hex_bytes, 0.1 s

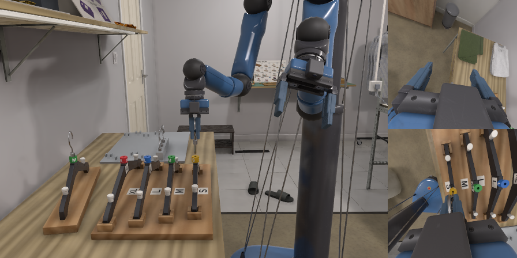R -2 301 1056, -1 98 -19, -100 0 3, 8. L 227 151 666, -25 77 -59, -96 -27 6, 94. Base. Camera 528, -1 25 97, 100 2 0

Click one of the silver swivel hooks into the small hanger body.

802802814800800800FFF800800800800800800000800800800
